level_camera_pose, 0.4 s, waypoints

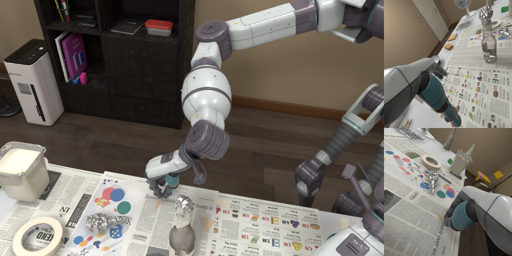R -48 734 551, 1 100 -1, -98 1 19, 0, tips 20 50 153, 25 66 155, 9 54 91. L 265 591 240, 0 100 0, 81 0 58, 119, tips 21 13 152, 30 -130 154, 6 -130 154. Camera 766, 4 65 76, 100 -5 0
R488684388501600499402501519000t500500500i500500500m500500500 L566648310500600500581500558119t500500500i500500500m500500500

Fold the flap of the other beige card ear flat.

R491680387t501494499i500506500m500500499
